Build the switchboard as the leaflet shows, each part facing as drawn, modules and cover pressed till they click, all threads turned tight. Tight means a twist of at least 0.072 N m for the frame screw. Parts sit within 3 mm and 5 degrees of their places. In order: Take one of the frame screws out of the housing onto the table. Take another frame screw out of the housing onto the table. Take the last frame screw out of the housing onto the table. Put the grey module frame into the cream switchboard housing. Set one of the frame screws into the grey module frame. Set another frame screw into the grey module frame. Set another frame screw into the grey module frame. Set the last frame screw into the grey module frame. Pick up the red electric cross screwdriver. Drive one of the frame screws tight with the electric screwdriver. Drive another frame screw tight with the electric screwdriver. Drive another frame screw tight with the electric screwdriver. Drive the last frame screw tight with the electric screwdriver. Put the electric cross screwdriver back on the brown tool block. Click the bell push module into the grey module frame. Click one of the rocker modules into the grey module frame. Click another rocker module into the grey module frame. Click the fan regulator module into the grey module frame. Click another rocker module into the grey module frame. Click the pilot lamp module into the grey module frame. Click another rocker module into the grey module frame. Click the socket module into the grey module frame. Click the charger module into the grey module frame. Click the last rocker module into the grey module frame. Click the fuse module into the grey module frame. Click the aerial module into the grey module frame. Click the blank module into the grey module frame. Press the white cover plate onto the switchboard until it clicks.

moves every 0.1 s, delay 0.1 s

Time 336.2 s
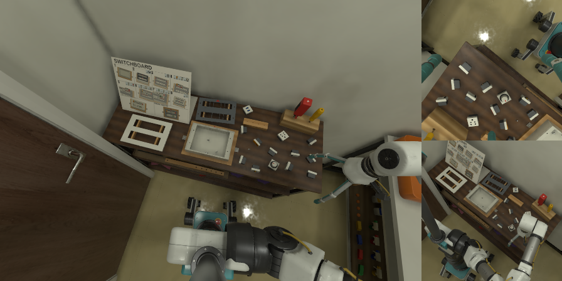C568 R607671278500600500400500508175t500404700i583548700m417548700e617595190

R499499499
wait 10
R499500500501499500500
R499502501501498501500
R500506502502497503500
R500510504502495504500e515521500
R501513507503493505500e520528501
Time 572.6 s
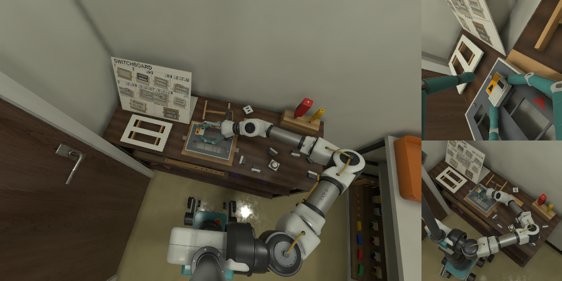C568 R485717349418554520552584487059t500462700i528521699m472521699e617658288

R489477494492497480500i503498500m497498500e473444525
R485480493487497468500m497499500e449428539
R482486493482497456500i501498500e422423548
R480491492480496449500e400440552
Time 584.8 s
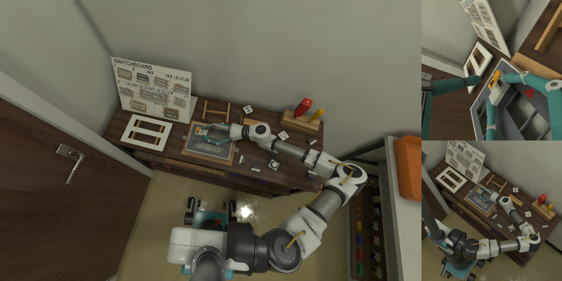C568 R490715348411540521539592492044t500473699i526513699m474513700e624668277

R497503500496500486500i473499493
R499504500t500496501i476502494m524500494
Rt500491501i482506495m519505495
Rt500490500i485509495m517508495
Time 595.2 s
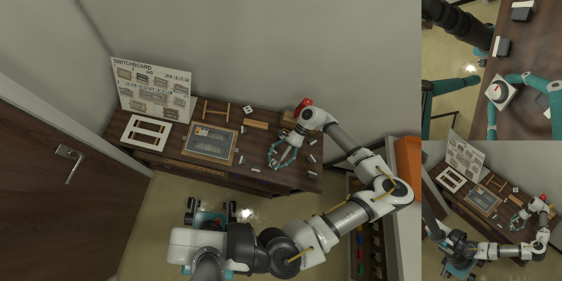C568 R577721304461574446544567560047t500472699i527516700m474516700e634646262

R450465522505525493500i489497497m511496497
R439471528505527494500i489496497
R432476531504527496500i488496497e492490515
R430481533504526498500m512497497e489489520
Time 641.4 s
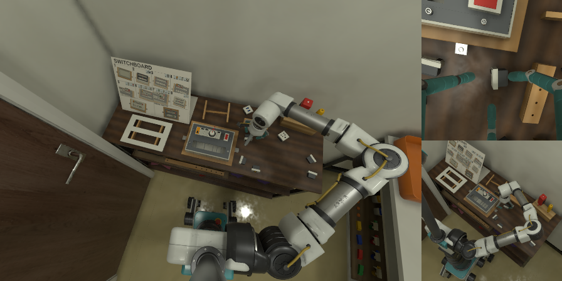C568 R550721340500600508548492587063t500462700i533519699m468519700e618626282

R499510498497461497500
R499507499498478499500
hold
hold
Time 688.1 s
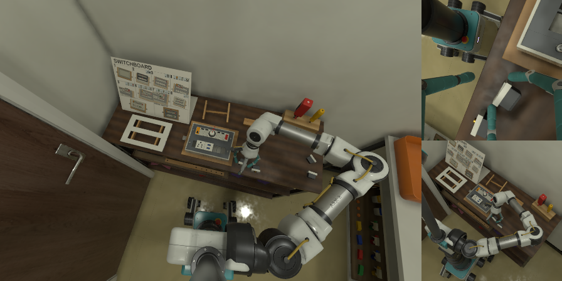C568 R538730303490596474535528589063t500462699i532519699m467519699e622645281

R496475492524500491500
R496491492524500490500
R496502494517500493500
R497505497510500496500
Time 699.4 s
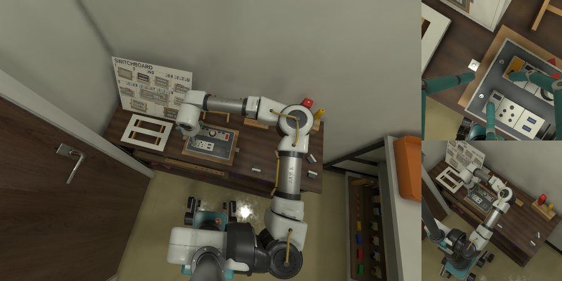C568 R474717341495599516597509478059t500462699i533519700m472514697e563627315

R500498501m494507505
R499489501m493508505
R499481501m493509504
R499479499m495507502
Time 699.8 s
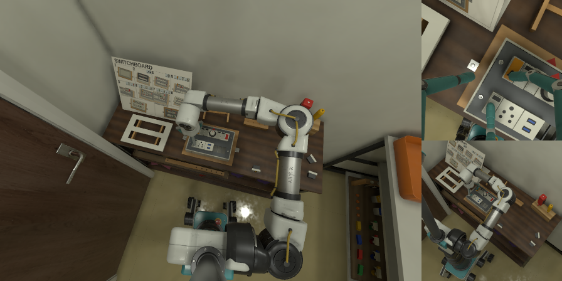C568 R474716341496599516597508477062t500462699i533519700m468517700e563627314

R499484498m501499499
Rm503496498
Rm503496498
hold
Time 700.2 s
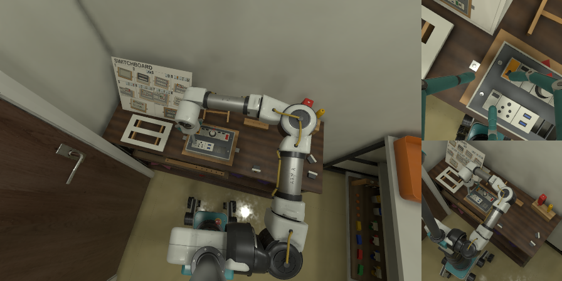C568 R474711341495598517597509478065t500462699i533519700m466521700e564625313

hold
R504492498500502500500
R512487497499506501500
R528485495498515502500
R543490493497524504500
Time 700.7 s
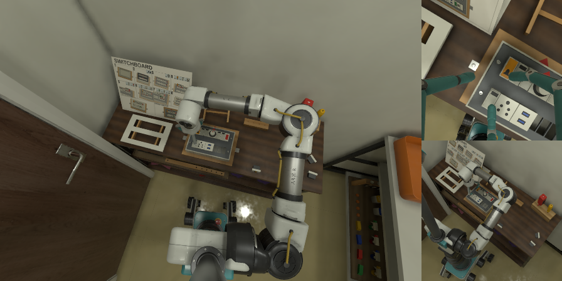C568 R476709340495598517597509476064t500462699i533519700m467519700e566624312

R559496491496531505500e555496481
R570500490496534505500
R576501488495534505500
R579503488495534504500
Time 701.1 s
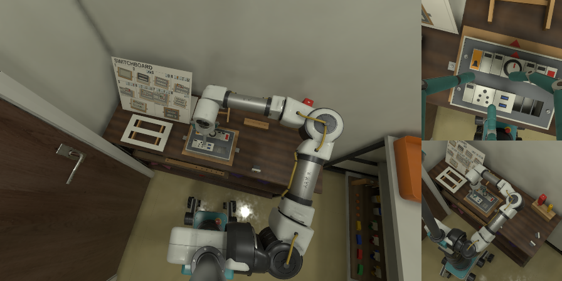C568 R493707338495599515584513447064t500462699i533519700m467519700e583622307

R579504488495533503500
R579504488495532503500e564510455
R578504487496531502500e560510451
R578505487496530502500e557513447
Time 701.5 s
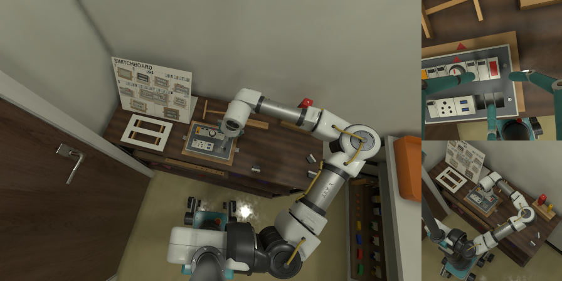C568 R520709335495599512556513418064t500462699i533519700m467519700e606625294

R578505488496529502500e552515446
R579506488496529502500
R579506488496529502500
R579506488496530501500
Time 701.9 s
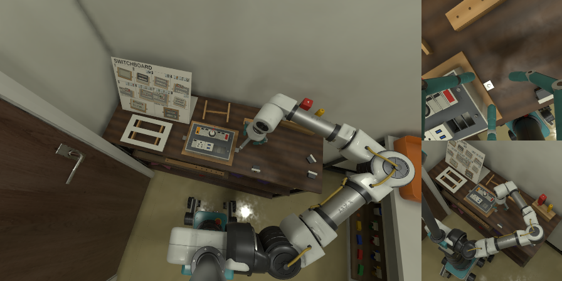C568 R543710331495599509528511405064t500462699i533519700m467519700e624629275

R578506488495530501500
R578506488495530501500e527519445
R578507487496530501500e521519447
R579507487496530500500e518518449
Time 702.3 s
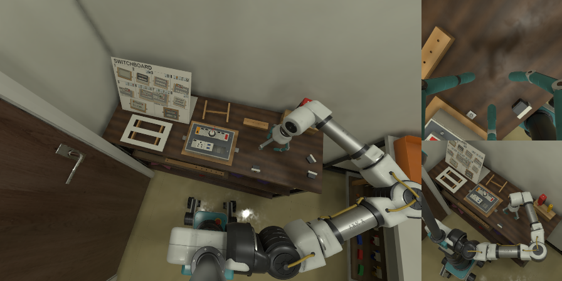C568 R573713327494600506489505401064t500462699i533519700m467519700e636637256

R578507487496531500500
R578508488496532500500
R578509488496533500500
R578510488495535500500
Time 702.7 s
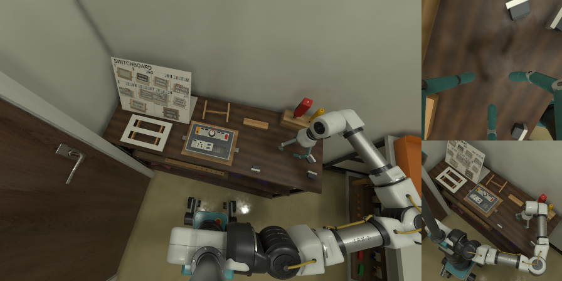C568 R600716323495600503454500411064t500462699i533519700m467519700e641643240

R576511488495537499500
R570513489495537499500
R555514491496531498500
R539513493497523498500
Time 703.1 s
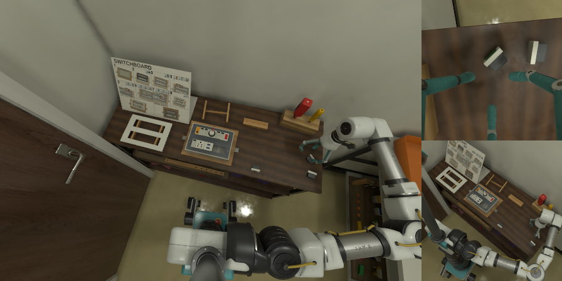C568 R626720320494600499422495438064t500462699i533519700m467519700e642648231

R521509496498513498500
hold
R501500499500502499500
hold
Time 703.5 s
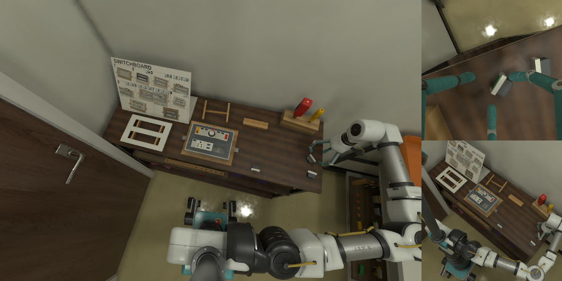C568 R637724318495600497410495456064t500462699i533519700m467519700e642649230

hold
hold
R499506499
R499513499t500503500i497498500m502498500
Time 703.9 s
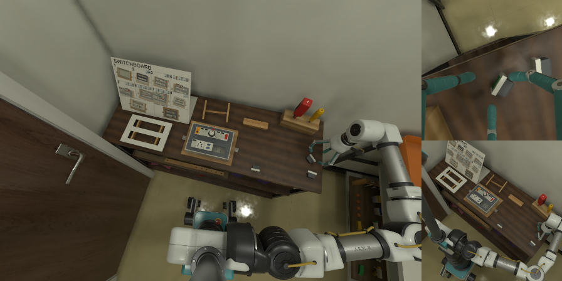C568 R637724318496600498410495456064t500462699i533519700m467519700e642649230

R500520499i495497499m504497499
R499521499t500509498i489493497m512493497
R499516499501500500500t500502500i497498500m503499500
R499511499t500498500i503502501m497502501
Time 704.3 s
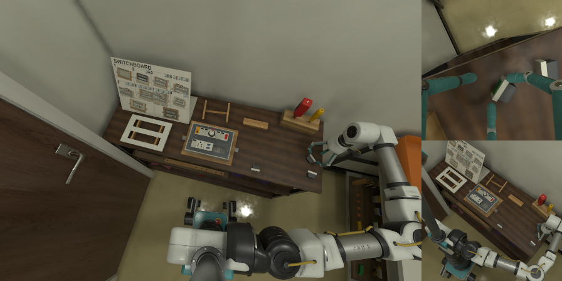C568 R637730318496600497410495456051t500467699i527516698m472515698e642649231

Rt500496501i504504502m496504502
hold
Ri501501500
Rt500502500i497498499m503498499
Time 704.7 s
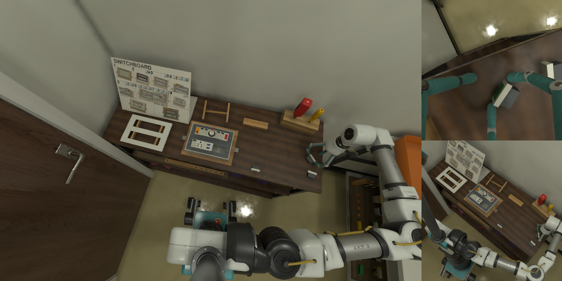C568 R637733318496600498410495456058t500465699i531518700m469518700e642650230

Rt500505500i495497499m505497499
Rm505497500
Rt500505500i496498500m504498500
Rt500502499
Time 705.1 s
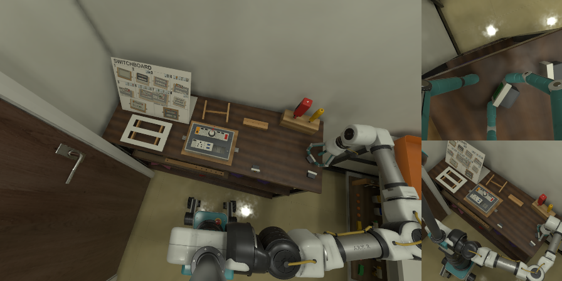C568 R637733318496600498410495456050t500470699i528515699m473515700e642650230

Rt500506498i490495497m510495497
Rt500511497i483491495m517491495
Rt500513497i479489494m521489494
hold
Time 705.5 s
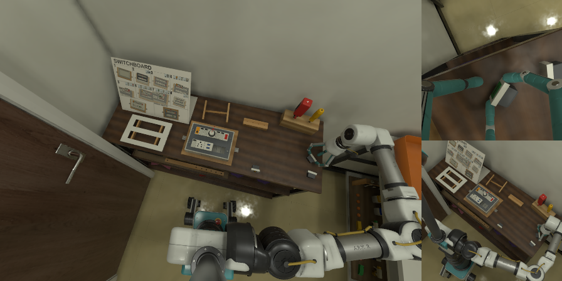C568 R637733318496600498410495456038t500480697i526510698m474510699e642650230

Rt500490503i497505501m502505501
Ri498506501
Ri497507501m503507501
Rt500498501i495504500m505504500
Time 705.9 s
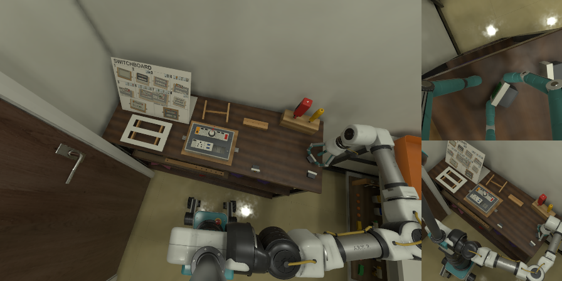C568 R637733318496600498410495456046t500473699i527513700m473514700e642650230

Rm506502500
Ri494501499
Ri494500499m507500499
Ri493499499m508499499
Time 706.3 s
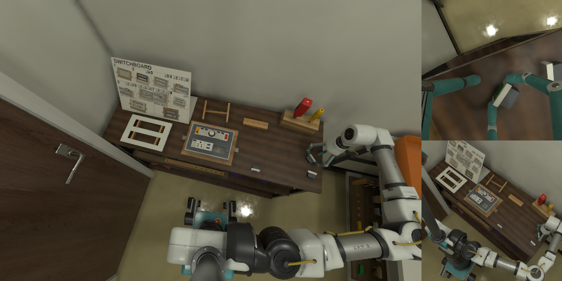C568 R637733318496600498410495456048t500472700i527517700m473517701e642650230

Ri492498499m508498498
Rm509498498
R498494499500499501500i491497499m509497498
R497484499500498501500i491497498m509497498
